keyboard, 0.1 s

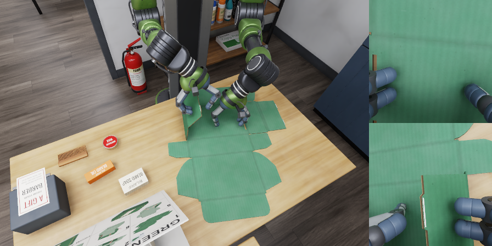R 56 565 441, 17 93 -32, -98 14 -13, 44, tips 0 -31 129, 12 30 130, -12 29 130. L 174 658 462, 3 99 -11, -99 2 -12, 70, tips 0 44 144, 12 -43 145, -12 -43 145. Base. Camera 1517, 1 82 57, 100 -1 0

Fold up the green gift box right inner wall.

R> x1 L> x15 thumb 0 -1 0
